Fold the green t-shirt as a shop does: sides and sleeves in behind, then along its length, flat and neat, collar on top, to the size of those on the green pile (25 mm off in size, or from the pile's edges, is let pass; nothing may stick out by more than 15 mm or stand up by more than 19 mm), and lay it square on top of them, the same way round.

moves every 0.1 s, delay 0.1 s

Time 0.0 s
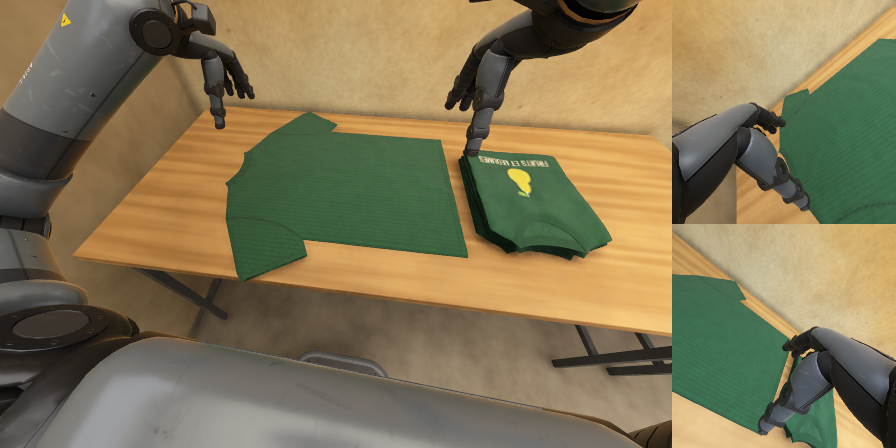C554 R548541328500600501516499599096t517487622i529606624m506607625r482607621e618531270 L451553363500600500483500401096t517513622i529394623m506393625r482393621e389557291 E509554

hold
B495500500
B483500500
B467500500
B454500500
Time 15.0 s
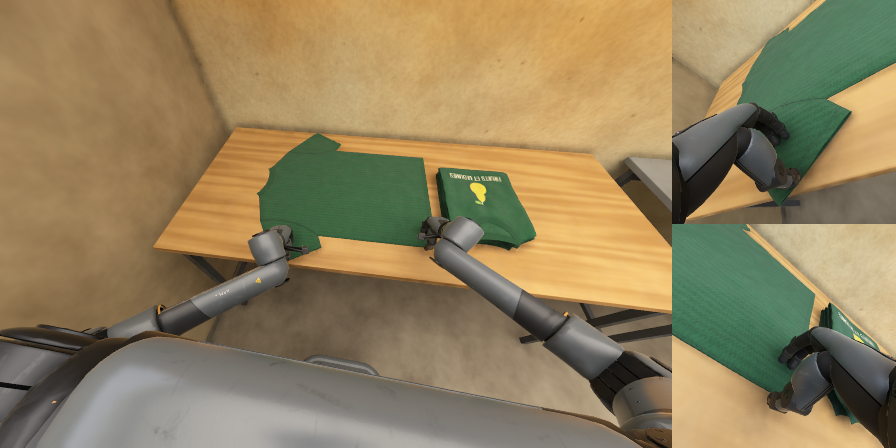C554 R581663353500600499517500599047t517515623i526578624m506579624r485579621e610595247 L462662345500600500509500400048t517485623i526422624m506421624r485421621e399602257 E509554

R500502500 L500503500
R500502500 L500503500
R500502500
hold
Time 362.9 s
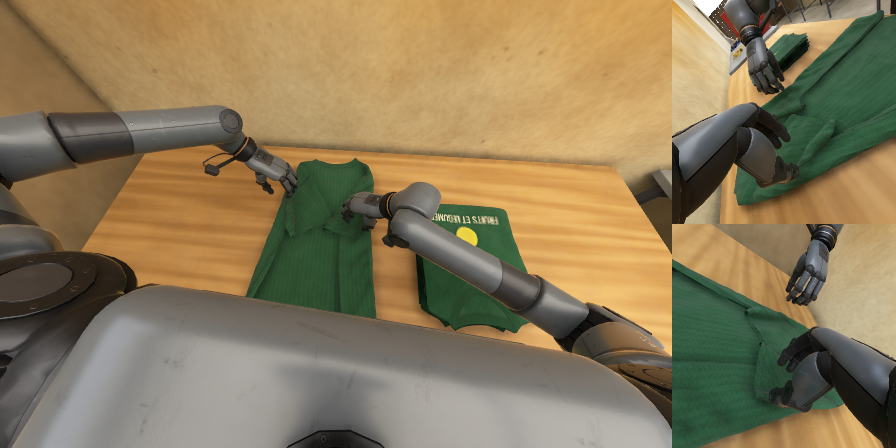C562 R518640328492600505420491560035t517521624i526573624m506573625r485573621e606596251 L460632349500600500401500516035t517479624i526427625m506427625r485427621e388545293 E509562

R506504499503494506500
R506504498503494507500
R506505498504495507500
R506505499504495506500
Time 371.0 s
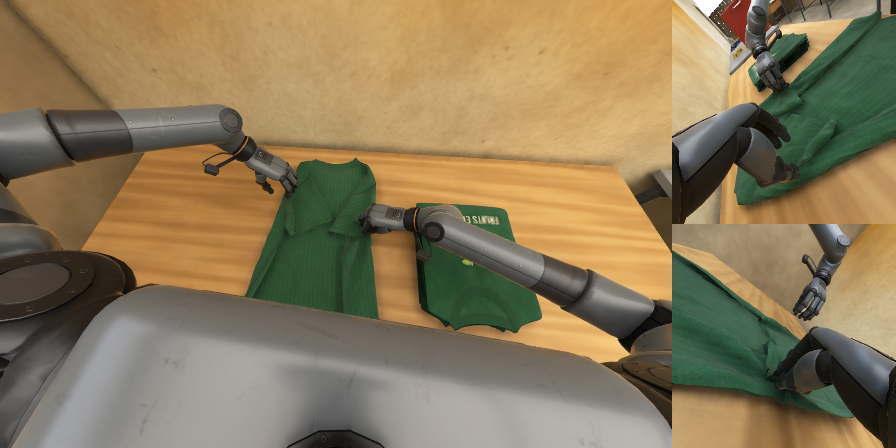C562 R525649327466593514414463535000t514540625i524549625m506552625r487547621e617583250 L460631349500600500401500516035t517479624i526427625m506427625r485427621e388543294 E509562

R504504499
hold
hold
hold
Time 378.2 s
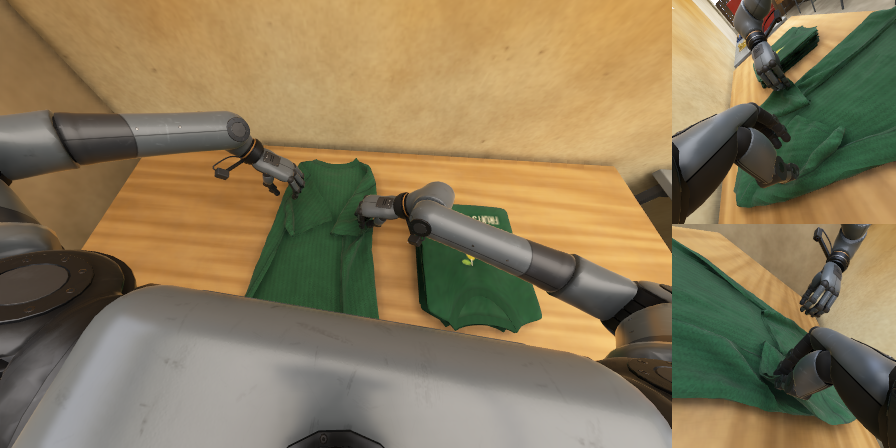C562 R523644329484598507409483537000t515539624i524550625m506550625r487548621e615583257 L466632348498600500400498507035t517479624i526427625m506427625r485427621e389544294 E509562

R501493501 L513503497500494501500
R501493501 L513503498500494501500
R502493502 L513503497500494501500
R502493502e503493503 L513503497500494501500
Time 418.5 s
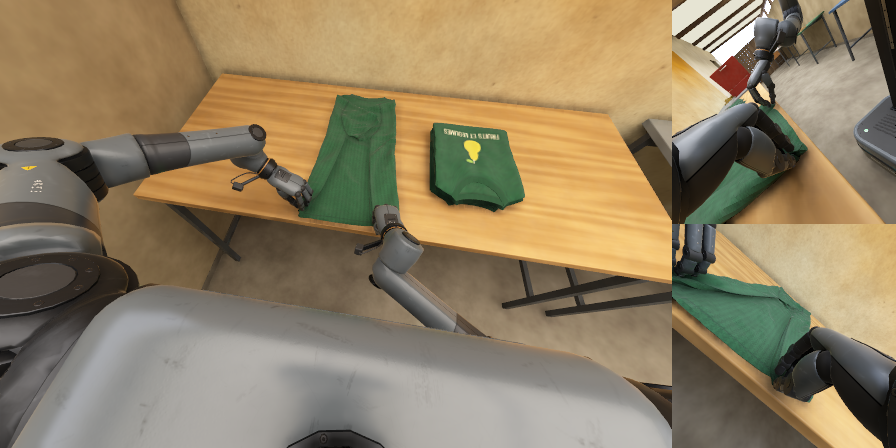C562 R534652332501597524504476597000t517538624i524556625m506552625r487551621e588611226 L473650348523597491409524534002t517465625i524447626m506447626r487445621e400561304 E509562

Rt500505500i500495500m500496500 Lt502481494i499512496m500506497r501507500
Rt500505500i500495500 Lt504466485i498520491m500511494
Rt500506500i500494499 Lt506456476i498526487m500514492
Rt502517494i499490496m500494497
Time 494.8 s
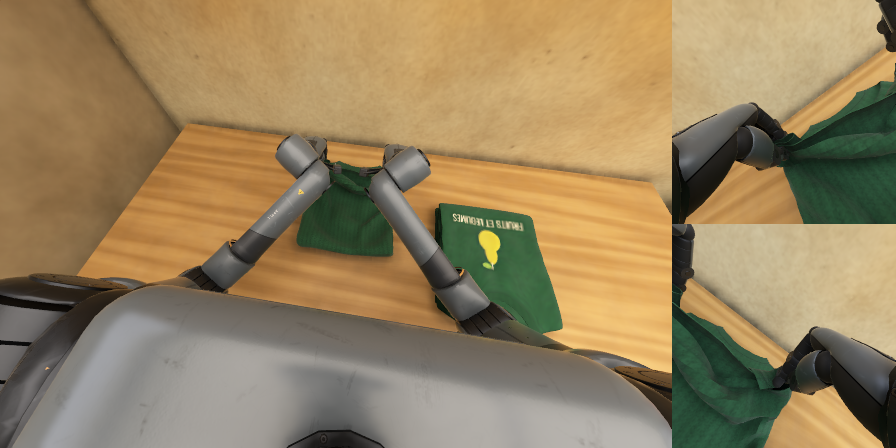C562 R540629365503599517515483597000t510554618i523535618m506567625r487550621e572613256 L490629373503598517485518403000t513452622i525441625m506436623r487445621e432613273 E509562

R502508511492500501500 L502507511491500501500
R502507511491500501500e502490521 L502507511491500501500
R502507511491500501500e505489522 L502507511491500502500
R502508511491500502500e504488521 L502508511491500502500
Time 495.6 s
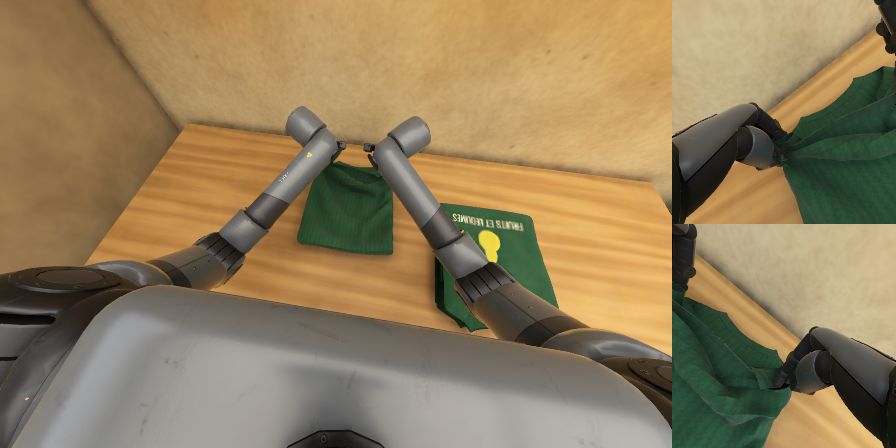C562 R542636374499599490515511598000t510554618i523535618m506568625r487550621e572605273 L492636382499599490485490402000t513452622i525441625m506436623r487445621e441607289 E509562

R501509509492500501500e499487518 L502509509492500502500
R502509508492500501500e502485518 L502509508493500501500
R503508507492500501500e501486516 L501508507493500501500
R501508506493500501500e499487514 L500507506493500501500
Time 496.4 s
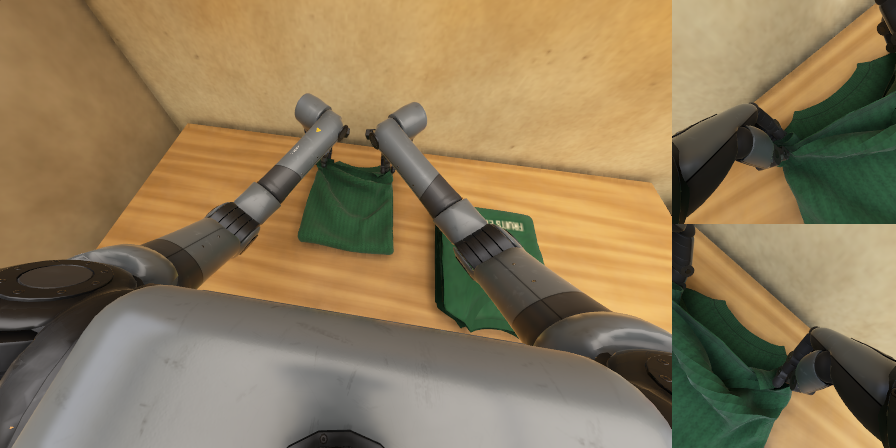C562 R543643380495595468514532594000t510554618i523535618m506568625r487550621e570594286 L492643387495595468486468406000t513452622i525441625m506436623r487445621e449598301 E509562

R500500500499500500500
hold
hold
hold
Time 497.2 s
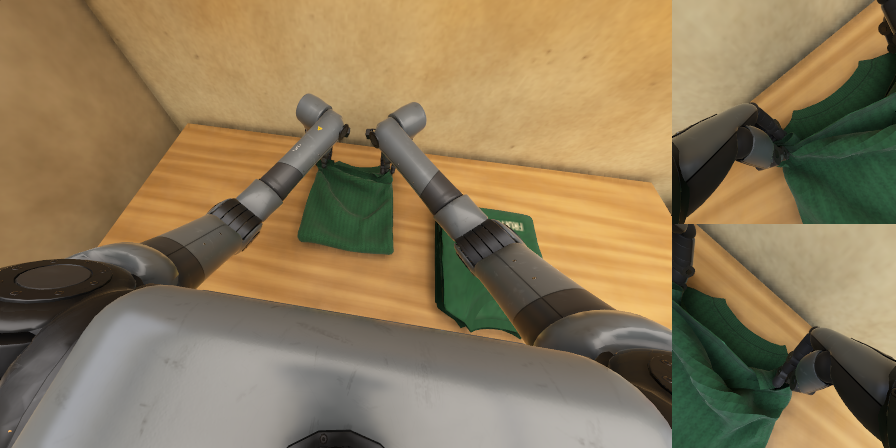C562 R543645380495594467514534593000t510555618i523535618m506568625r487550621e570593287 L493645388495594466487465407000t513452622i525441625m506436623r487445621e450597302 E509562

R500504501 L500504500
R499503501 L499503500
R500502500 L499502500
L500501500
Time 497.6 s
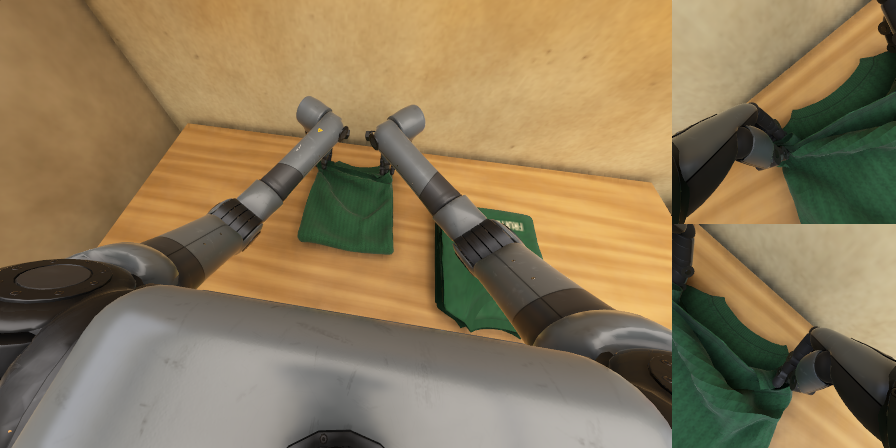C562 R543646381495594467514534593000t510555618i523535618m506568625r487550621e570593287 L492646388495594466487466407000t513452622i525441625m506436623r487445621e450597302 E509562

hold
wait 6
Rt510522487i499493496m500485495r500501500 Lt509469481i498523489m500509496r500499500
Rt506506496i501507502m500491496r499507501 Lt506486492i499512494m500504498r499494501
R500500501t507482504i502524506m500499498r499514501 Lt504512501i500497499m500497501r499490500
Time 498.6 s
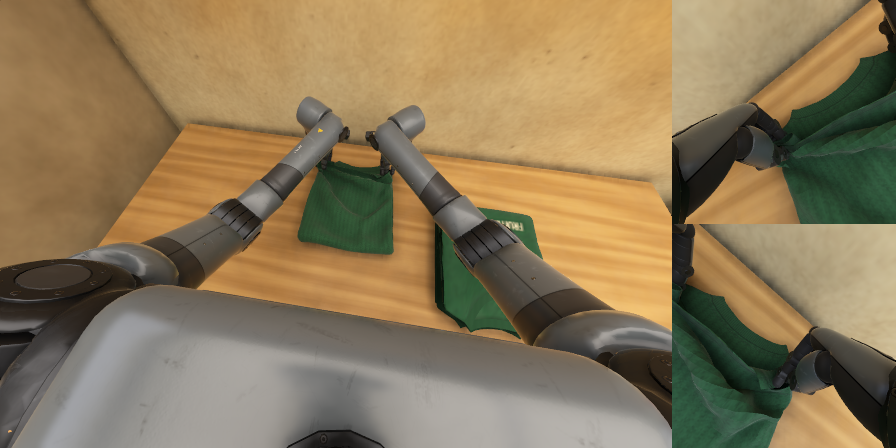C562 R543646381495594467514534593000t510555618i523536619m506568625r487550621e570593287 L493646388495594466487466407000t513452622i525441625m506436624r487444621e450597302 E509562

R500500501499500500500t505473505i503532506m500502499r498517501 Lt504524502i501489500m500494501r499491500
Rt504468505i503530505m500504500r499512499 L500500501t504526502i501488500m500494501r499491500
R500500501t505473505i502522503r499507499
R500500501t502490501m500501500 L501500501t500506500i500498500m500499500
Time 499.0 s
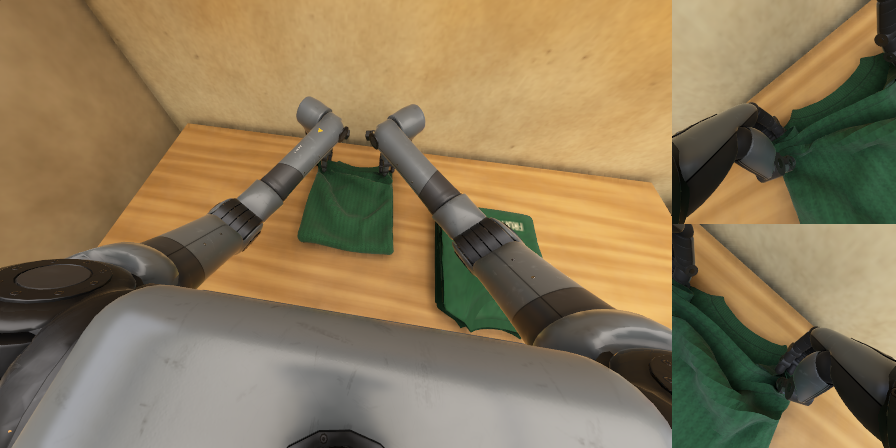C562 R543646381495594466514534593017t515532622i525564625m506569624r486567621e569592288 L492646388495594466487466407024t517471623i525432624m506431624r486434621e450597302 E509562

R500499501t501499500i500501500 L501499502500501500500t499500500
R501500501 Lr500499500
R501500502 L500500502501500500500
R501500503501500500500 L500500503
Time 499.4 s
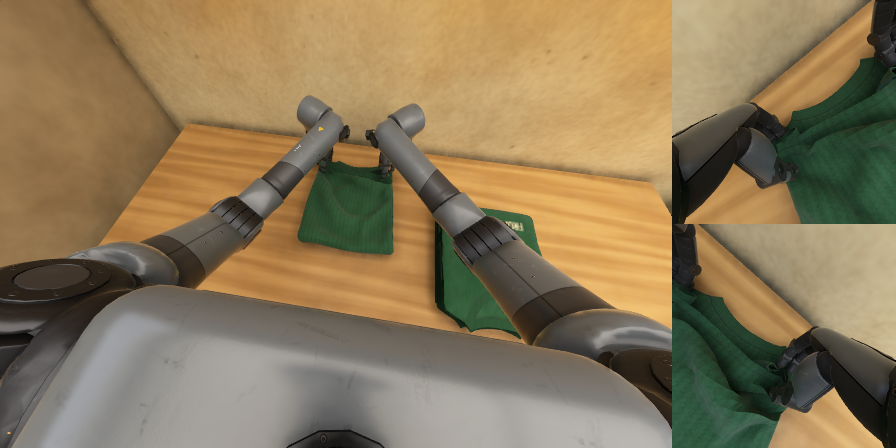C562 R543646382495594466514534593031t517523623i526570625m506570624r485570621e569592288 L493646389494594466486466407031t517477623i526430624m506430625r485430621e451596303 E509562

R500500504 L501500504
R501500504 L501500504501500499500
R501499504501500500500 L501500504
R501499504502500499500 L501500504502500500500
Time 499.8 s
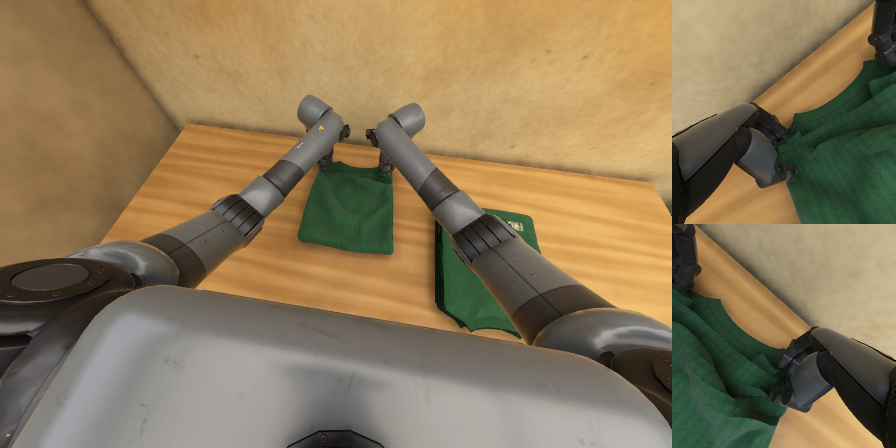C562 R544647383495594467514534593030t517523623i526570625m506570624r485570621e568591289 L493646391495594467486467407031t517477623i526430624m506430625r485430621e451596303 E509562

R501499505503500499500 L501499504503500500500
R501499505503500500500 L501499504503500500500
R501499505503500500500 L501499505503500499500
R501499505504500499500 L501499506503500499500
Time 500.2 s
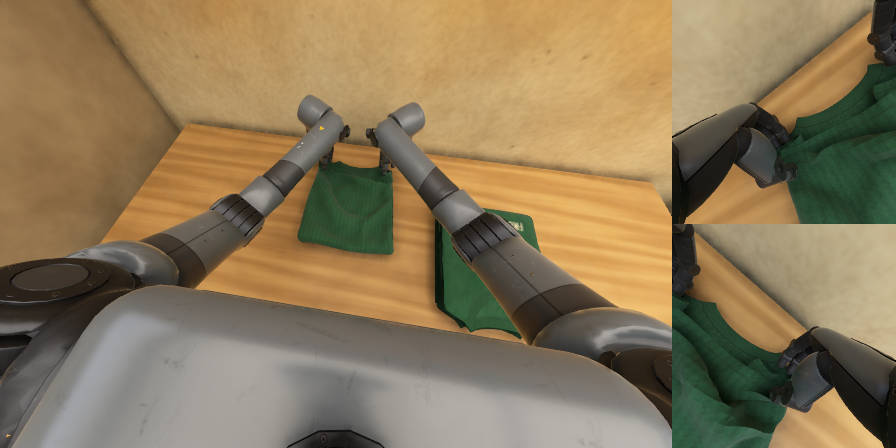C562 R544646385496595470514530594030t517523623i526570625m506570624r485570621e568590290 L493646393495595470486470406031t517477623i526430624m506430625r485430621e451595304 E509562

R500498505504500499500 L500498506503500500500
R500498505503500500500 L500497505504500500500
R501498505503500500500 L501498504504500499500
R501498504503500499500 L500498503503500499500
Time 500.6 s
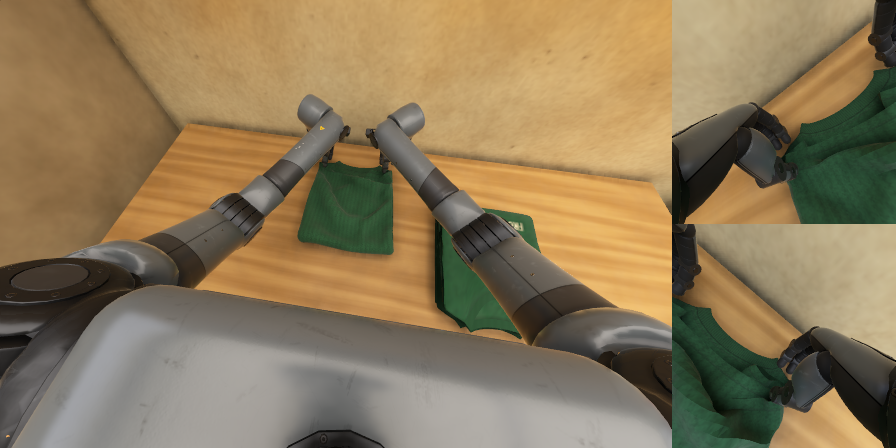C562 R544646388496597475514525596030t517523623i526570625m506570624r485570621e569591290 L494645395496597475486475404031t517477623i526430624m506430625r485430621e451595304 E509562

R500497503503500499500 L500497503503500500500
R500496502504500500500 L500496503504500500500
R500495501505500500500 L501495502505500499500
R500492501505500499500 L500493501505500499500
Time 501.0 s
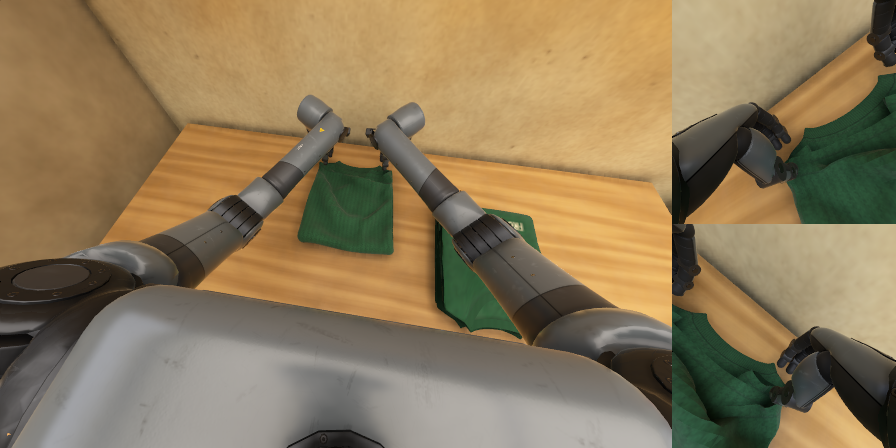C562 R545644390497598480514520597030t517523623i526570625m506570624r485570621e569591289 L494644397497598481485480403031t517477623i526430624m506430625r485430621e450596303 E509562

R500490501505500499500 L500490501505500499500
R500489501505500499500 L500489501505500499500
R501489500505500499500 L500489500505500499500
R501489500505500500500 L501489500505500499500
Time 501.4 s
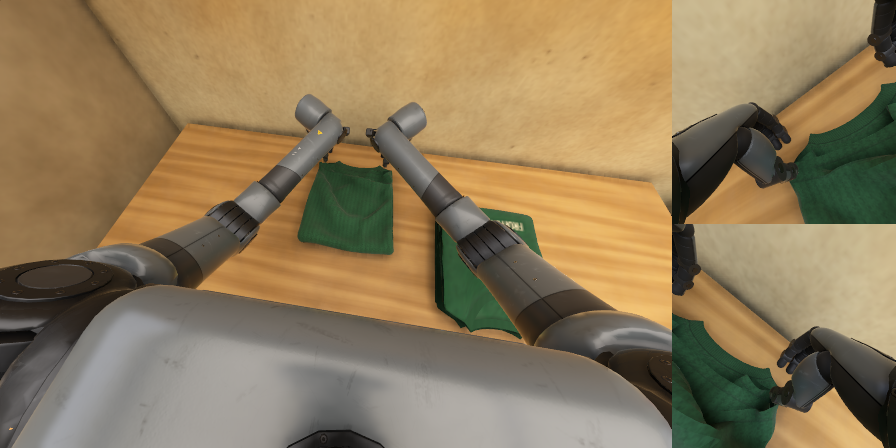C562 R545640391499599488515512598030t517523623i526570625m506570624r485570621e572593287 L494640398498599488485488402031t517477623i526430624m506430625r485430621e448598301 E509562

R500489499505500500500 L500489500505500500500
R500489498 L499489499503500500500
R502490496502500499500 L497490497502500500500
R504490494 L495490496
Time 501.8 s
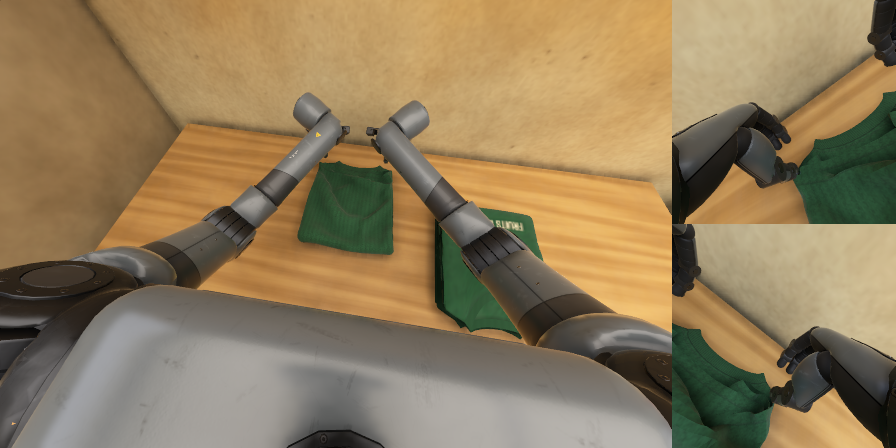C562 R545636390499600495515506599030t517523623i526570625m506570624r485570621e574595284 L494636398499600495485495401031t517477623i526430624m506430625r485430621e446600299 E509562

R504490491501500500500 L493490494501500500500
R506490488501500500500 L490489491501500499500
R508490485501500500500 L488490489501500499500
R508489483501500500500e515505487 L487490488501500500500
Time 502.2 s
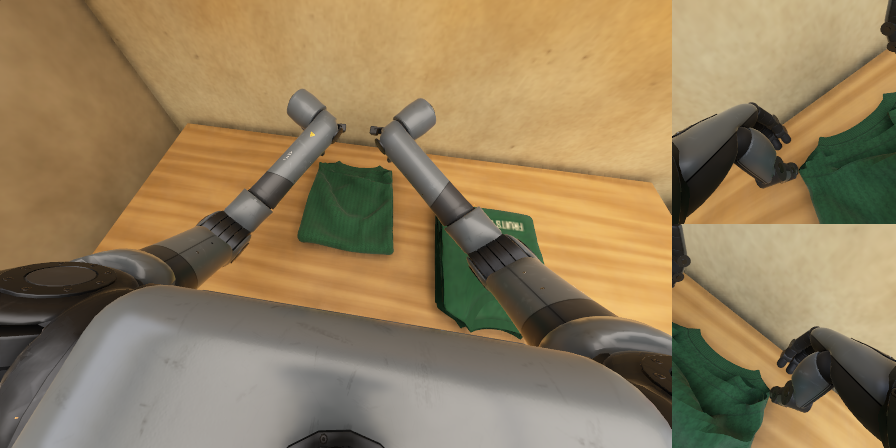C562 R547631387500600497515503599030t517523623i526570625m506570624r485570621e577597281 L491631395500600497485497401031t517477623i526430624m506430625r485430621e443602296 E509562

R508490481501500500500 L486490487501500500500
R509490480501500500500 L485489486501500500500
R509490481501500500500 L484490486501500500500
R506494488 L490494491
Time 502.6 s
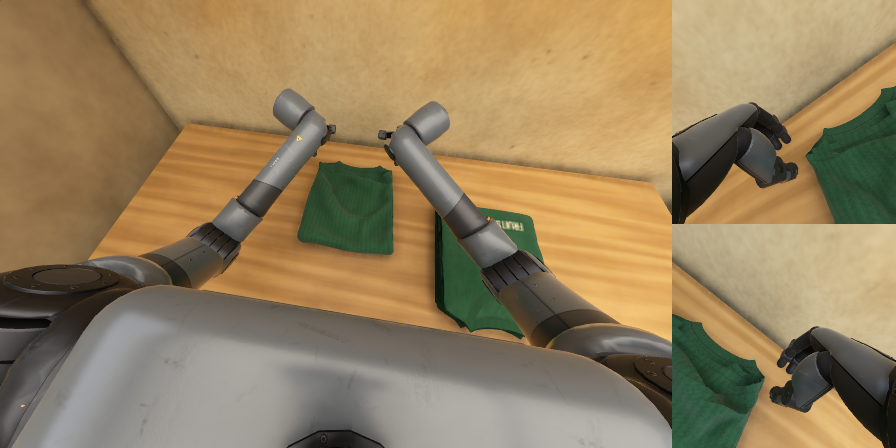C562 R551627379500600499515501599030t517523623i526570625m506570624r485570621e583599274 L485626390500600499485499401031t517477623i526430624m506430625r485430621e437605292 E509562

hold
hold
R500501501
hold
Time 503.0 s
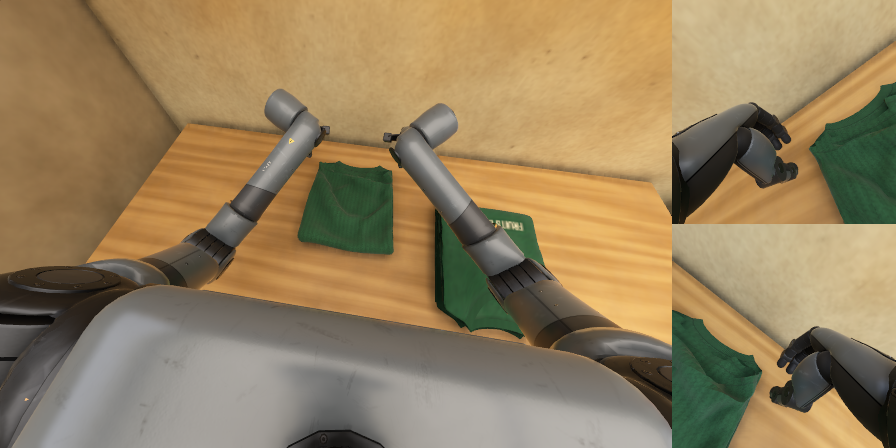C562 R552625376500600500515500599030t517523623i526570625m506570624r485570621e585600272 L482625388500600500485500401031t517477623i526430624m506430625r485430621e435606290 E509562

hold
L500499499
R500500499
hold
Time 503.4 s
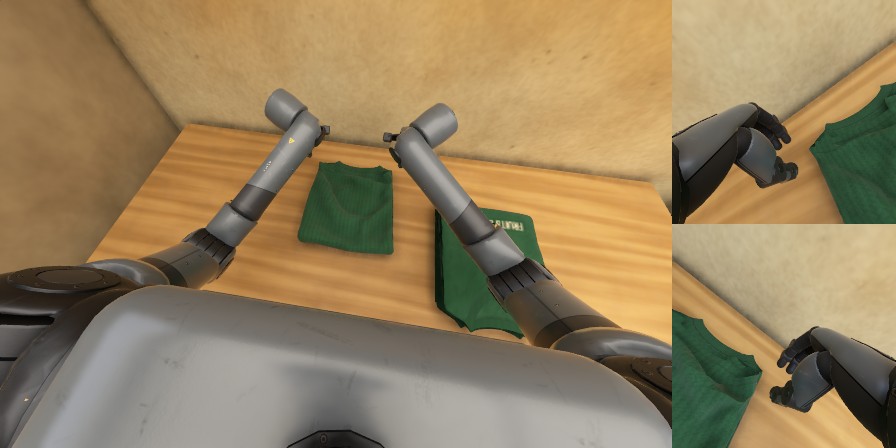C562 R552625376500600499515501599030t517523623i526570625m506570624r485570621e585600272 L482625388500600500485500401031t517477623i526430624m506430625r485430621e435606290 E509562

hold
hold
R491502490t500504500i500495500m500495500r500496500
R482505480499500500500
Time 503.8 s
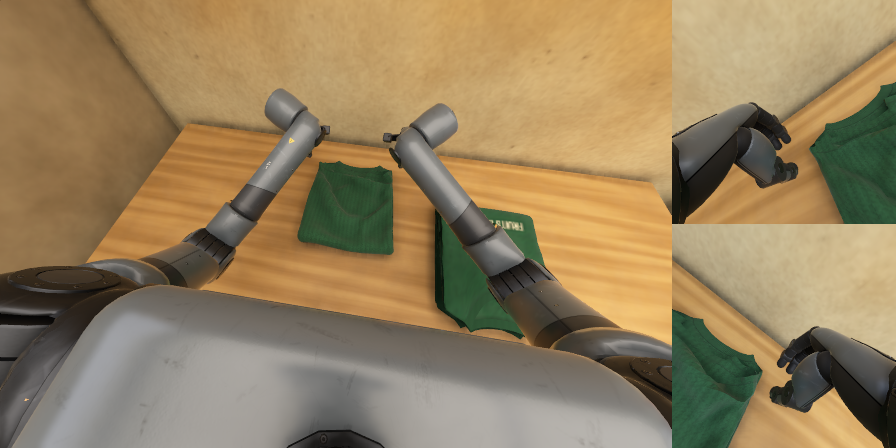C562 R552625375500600499515501599030t517523623i526570625m506570624r485570621e585600272 L482625387500600500485500401031t517477623i526430624m506430625r485430621e435606290 E509562

R478506477498500500500t500504500i500495500m500495500r500496500 L500499499
R479506478t500503500i500495500m500495500r500496500
R480507479498500500500t500503500i500495500m500495500r500496500
R481508480t500503500i500495500m500495500r500496500
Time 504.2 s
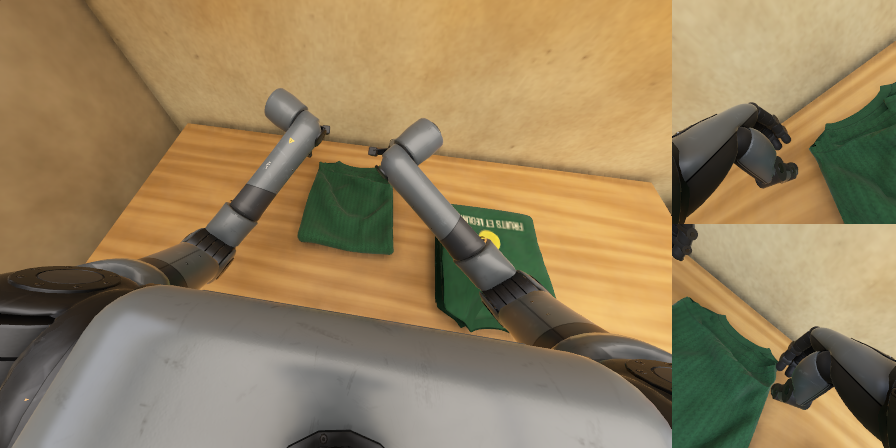C562 R543628365500600498515502599018t517528623i525563625m506563624r486564621e583604267 L482625387500600500485500401031t517477623i526430624m506430625r485430621e436606290 E509562

R481507482498500501500t500503500i500495500m500495500r500496500
R482508483t500503500r500496500
R483508486498500500500t500504500r500496500 L500500500
R484509487498500500500t500504500
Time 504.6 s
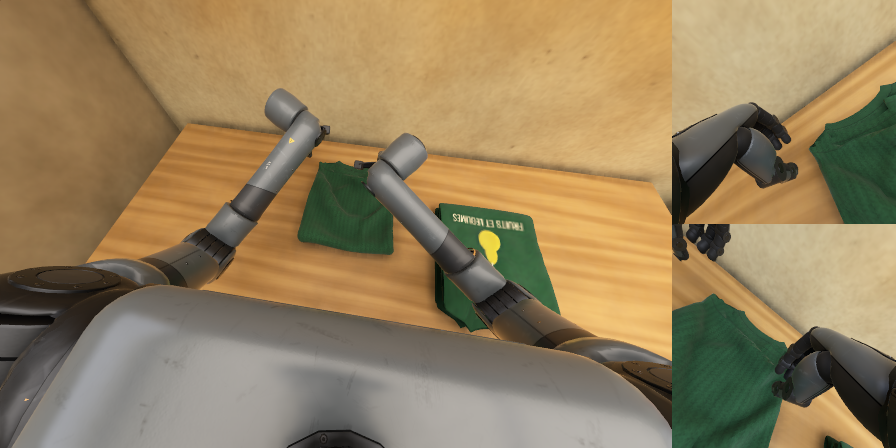C562 R535631357499600495515505599009t517531623i524557625m506557624r486559621e580607264 L482625387500600500485500401031t517477623i526430624m506430625r485430621e435606290 E509562

R483510487498500500500t500504500
R482510488498500501500t500502500i500498500m500499500e495503498
R482511489497500501500t501509497i500494498m500497499 Le497499501
R483512490497500500500t500501500i500499500m500499500
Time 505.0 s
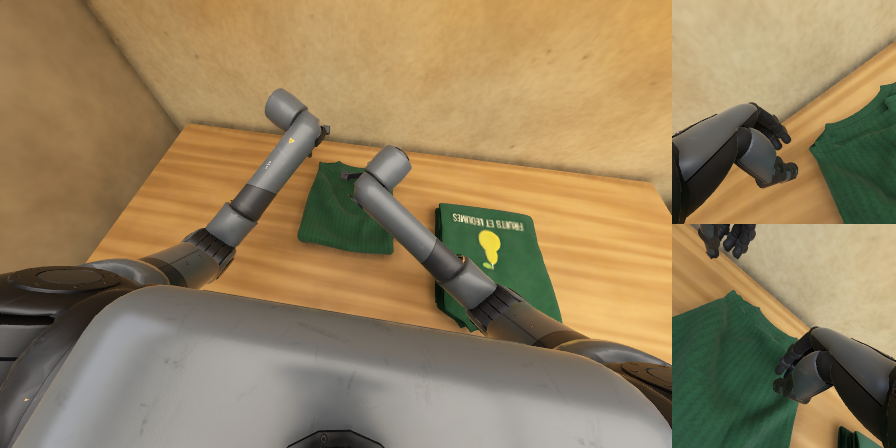C562 R527636352499600492515508599004t517536623i524556625m506556624r486558621e578609262 L482625387500600500485500401031t517477623i526430624m506430625r485430621e436605290 E509562

R484512491498500500500i500502500m500501500
R486512492498500500500
R489511494498500501500
R493509496498500501500
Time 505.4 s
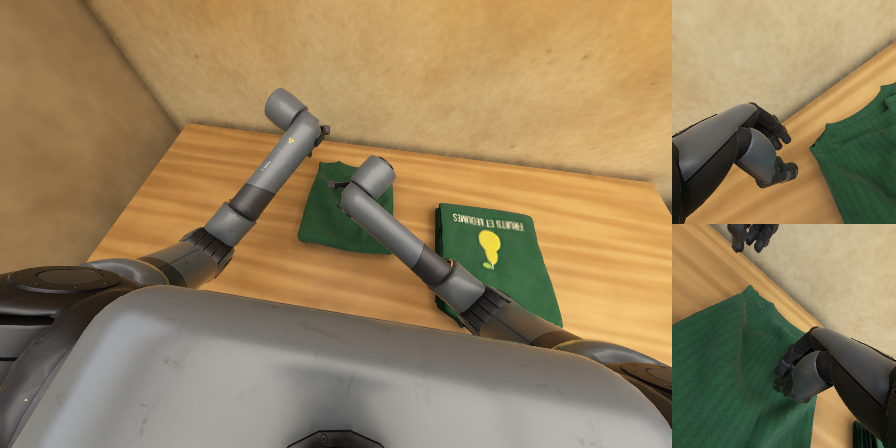C562 R520641348499599488515512598003t517537623i524556624m506557624r486558621e574610261 L482625387500600500485500401031t517477623i526430624m506430625r485430621e435605290 E509562

R497508501498500500500
R500507506498500500500
R501506510498500501500
R502505512
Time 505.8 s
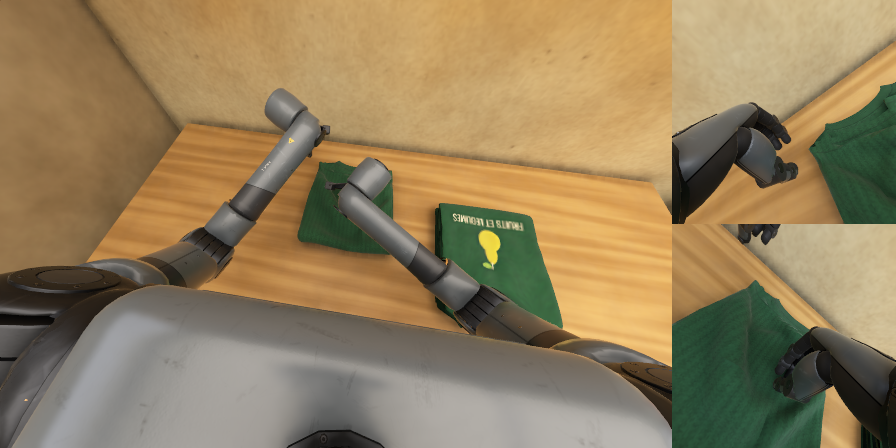C562 R519645349498599485515515598003t517537623i524557624m506557624r486558621e572611262 L482625387500600500485500401031t517477623i526430624m506430625r485430621e435605290 E509562

R503504514499500500500
R504502514499500500500
R503501513499500500500
R503500512
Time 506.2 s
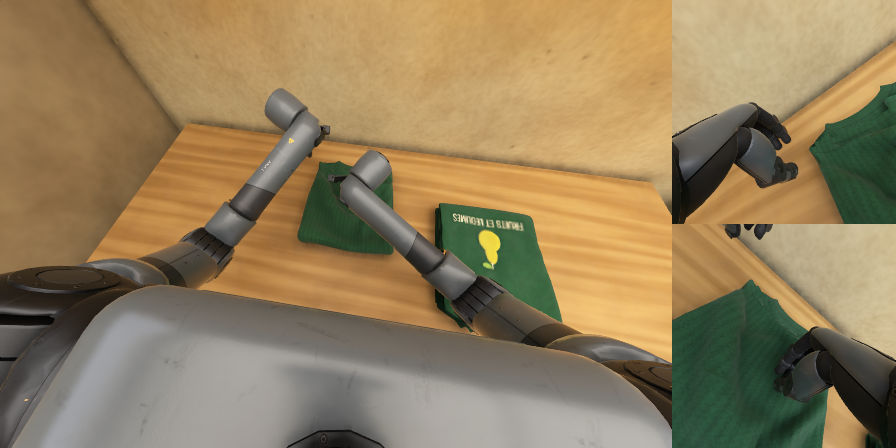C562 R520646355498599483515517597003t517537623i524557624m506557624r486558621e571609266 L482625387500600500485500401031t517477623i526430624m506430625r485430621e435605290 E509562

R503500512499500500500
R503499513
R503500513
R503500513500500500500
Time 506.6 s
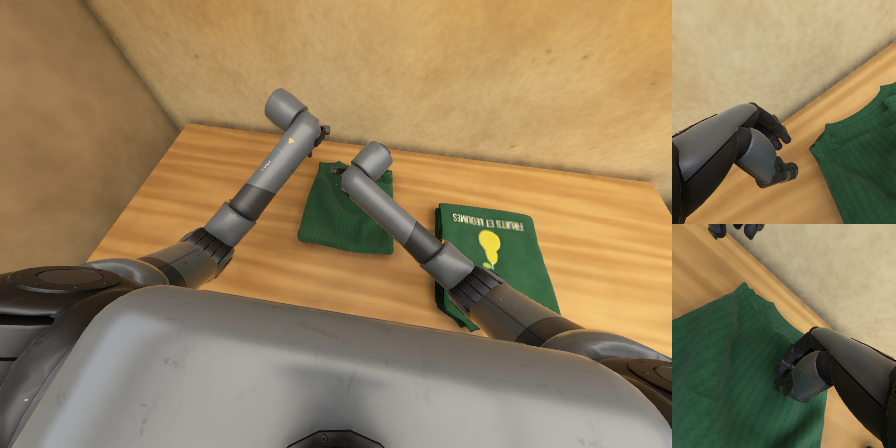C562 R522646360498598482515518597003t517537623i524557624m506557624r486558621e570607270 L482625387500600500485500401031t517477623i526430624m506430625r485430621e435605290 E509562

R503500513499500500500e502492512
R503500513e504490513
R504500513e504490512
R504500513e503490511
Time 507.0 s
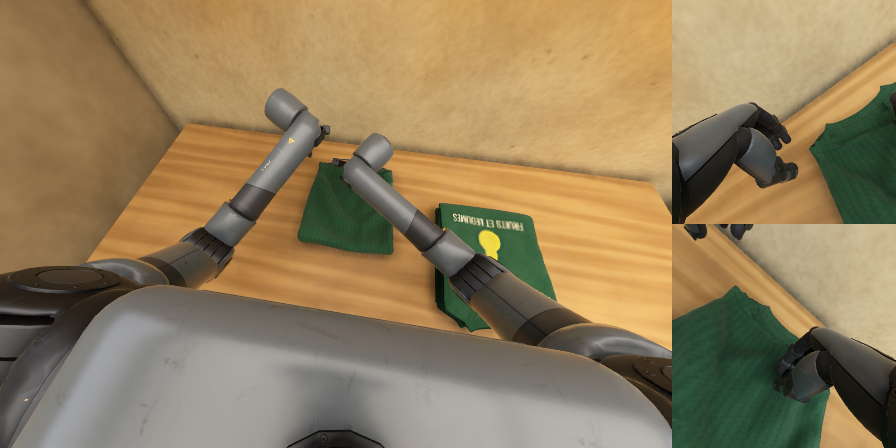C562 R523646366498598481515520597003t517537623i524557624m506557624r486557621e570604275 L482625387500600500485500401031t517477623i526430624m506430625r485430621e435605290 E509562

R503499513499500501500e500492511
R503499513e497493510
R503500513
R503500513500500500500
